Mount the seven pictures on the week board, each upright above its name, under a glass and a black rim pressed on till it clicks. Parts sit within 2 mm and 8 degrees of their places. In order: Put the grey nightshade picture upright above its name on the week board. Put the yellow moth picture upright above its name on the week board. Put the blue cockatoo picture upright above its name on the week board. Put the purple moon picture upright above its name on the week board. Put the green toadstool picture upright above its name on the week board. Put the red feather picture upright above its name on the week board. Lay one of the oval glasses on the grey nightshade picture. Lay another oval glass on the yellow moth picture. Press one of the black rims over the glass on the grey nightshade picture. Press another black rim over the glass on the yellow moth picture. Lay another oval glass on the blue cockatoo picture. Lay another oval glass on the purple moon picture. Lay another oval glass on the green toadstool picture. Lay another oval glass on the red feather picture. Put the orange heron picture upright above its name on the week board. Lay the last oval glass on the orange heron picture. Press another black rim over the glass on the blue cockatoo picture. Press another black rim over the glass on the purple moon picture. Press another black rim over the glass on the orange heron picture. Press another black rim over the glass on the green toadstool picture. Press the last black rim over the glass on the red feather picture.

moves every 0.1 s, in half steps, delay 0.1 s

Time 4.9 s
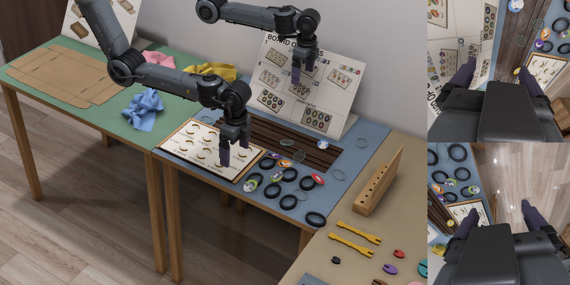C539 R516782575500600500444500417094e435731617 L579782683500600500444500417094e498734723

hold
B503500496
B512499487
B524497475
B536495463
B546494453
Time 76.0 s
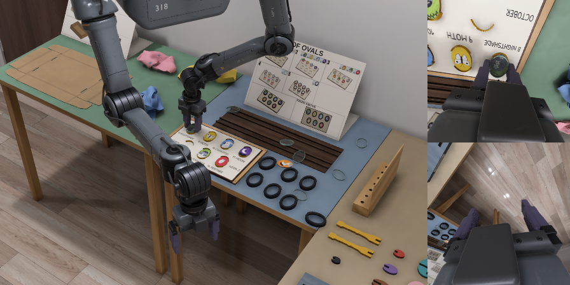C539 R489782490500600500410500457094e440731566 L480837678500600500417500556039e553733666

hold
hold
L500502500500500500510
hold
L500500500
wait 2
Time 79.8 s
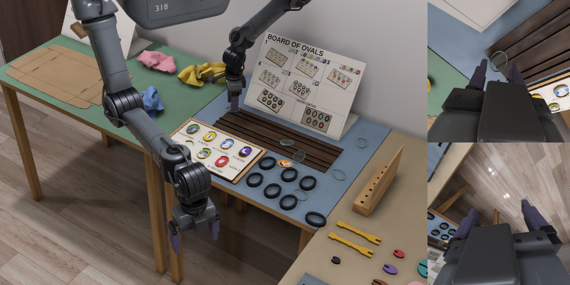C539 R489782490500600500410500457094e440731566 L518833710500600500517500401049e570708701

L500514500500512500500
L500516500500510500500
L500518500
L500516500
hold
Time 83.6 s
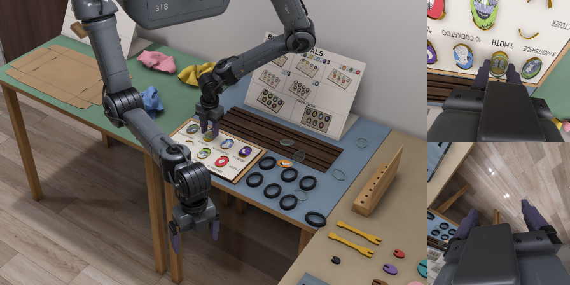C539 R489782490500600500410500457094e440731566 L496835667500600500417500556039e569728662

hold
L502508499
L502516499498500501500
hold
hold
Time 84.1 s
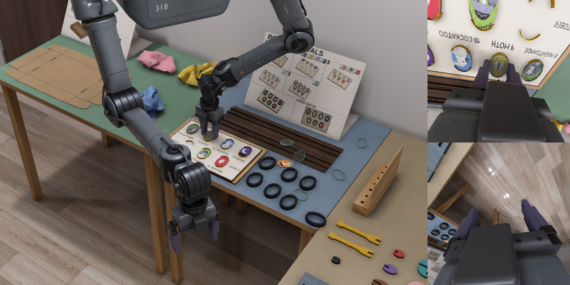C539 R489782490500600500410500457094e440731566 L496837667500600500417500556039e568729662

hold
L500502500500500500523
hold
hold
hold
hold
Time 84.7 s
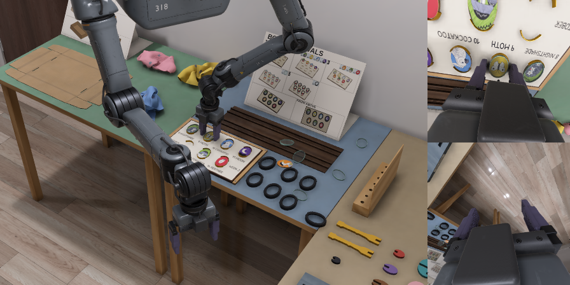C539 R489782490500600500410500457094e440731566 L496838667500600500417500556057e568729662

hold
L500496500
L500484500
L504472495
L523470473
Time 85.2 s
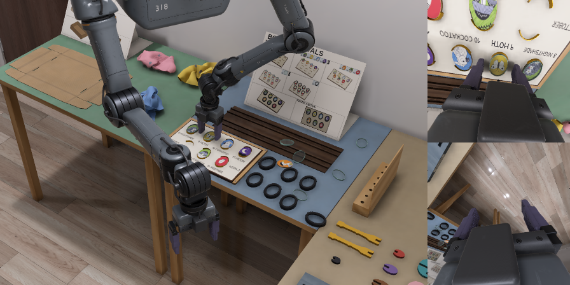C539 R489782490500600500410500457094e440731566 L496835667500600500417500556062e569728662

L544472447
L562480424e555468489
L569486413e554466490
L572492406e547466495
L574494409500502500500e538470496
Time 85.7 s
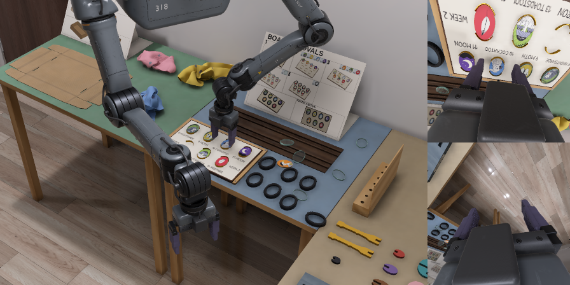C539 R489782490500600500410500457094e440731566 L511829648500600499417500556062e581721661

L574496409e530476492
L574498406e526482485
L573498408e519486478
L574500409e515488473
L574502409e511492466
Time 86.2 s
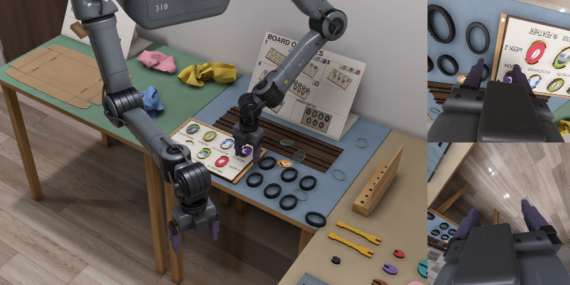C539 R489782490500600500410500457094e440731566 L531828623500600499418500557062e590715657

L573504408e509496460
L573504408500502500500
L574506409
L567508414
L561512423
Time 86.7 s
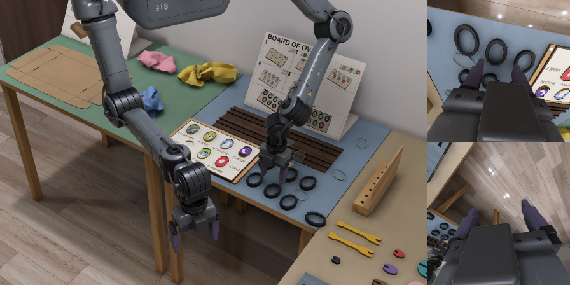C539 R489782490500600500410500457094e440731566 L551829598500600499418500558062e592713647

L550514438
L540514452
L525516469
L512516482
L506510494
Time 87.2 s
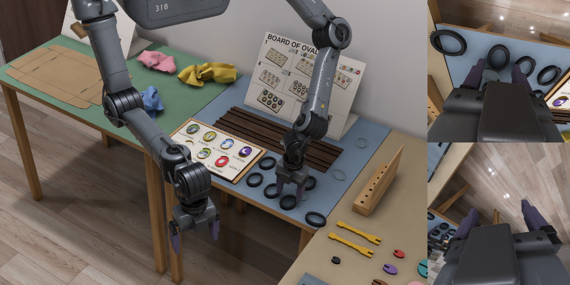C539 R489782490500600500410500457094e440731566 L562833584500600500418500558062e589714637

hold
L500500500
hold
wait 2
L496512501502500499500
L494524499
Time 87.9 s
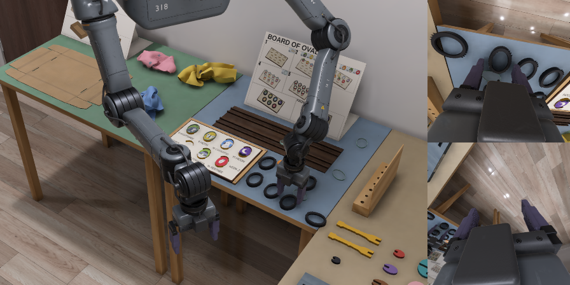C539 R489782490500600500410500457094e440731566 L563834583500600499418500558062e589715636

L494528499
L500524500
L501514502
hold
hold
